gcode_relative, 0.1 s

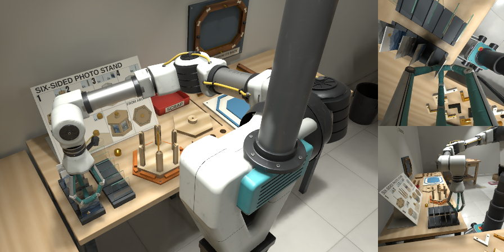R 465 138 93, -3 0 -100, -100 3 3, 0, tips 0 -7 199, 4 3 199, -5 3 199. Camera -220 324 937, 59 -49 -64, -62 -78 3

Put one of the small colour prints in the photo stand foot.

G91 G1 X0.0 Y0.0 Z0.0 A0.0 B0.0 C0.0 S16.0
